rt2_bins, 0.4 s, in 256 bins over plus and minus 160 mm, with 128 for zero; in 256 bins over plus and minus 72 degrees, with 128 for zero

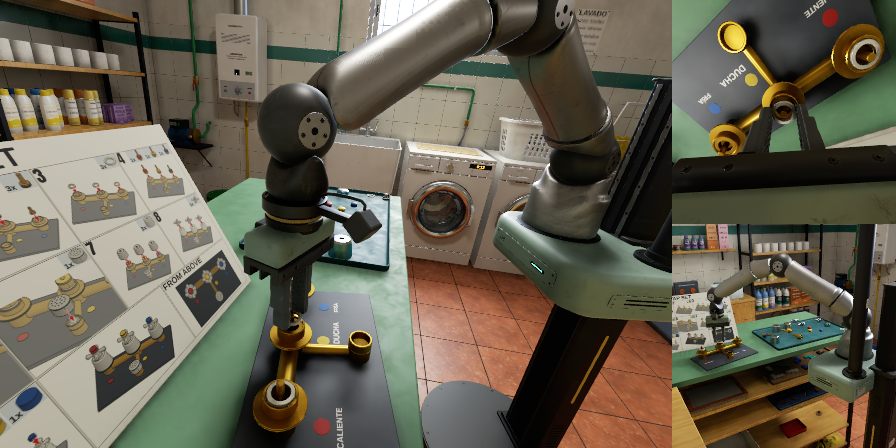R 607 330 950, 0 0 -100, 51 86 0, 27. Base. Camera 578 654 1210, -5 -92 -39, -100 2 8

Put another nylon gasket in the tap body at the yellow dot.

0 128 127 125 128 128 128 255 128 128 128
